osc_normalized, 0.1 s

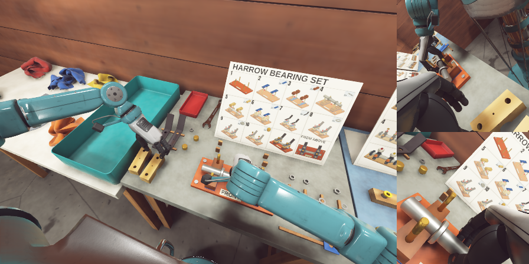R 405 8 50, 0 0 -100, 100 2 0, 19, tips 16 31 124, 21 64 126, 5 65 125. L 388 291 76, 0 0 -100, 4 100 0, 46, tips 15 -17 125, 22 -78 126, 4 -77 126. Base. Camera 127 28 564, 61 24 -75, 36 -93 0

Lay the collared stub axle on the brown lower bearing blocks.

[-0.001, 0.000, -0.012, 0.000, 0.000, 0.000, 0.92, 0.000, 0.000, 0.000, 0.000, 0.000, 0.000, 0.000, 0.000, 0.000, 0.000, 0.000, 0.000, 0.000, 0.000, 0.000, 0.04, 0.000, 0.000, 0.000, 0.000, 0.000, 0.000, 0.000, 0.000, 0.000, 0.000, 0.000, 0.000]
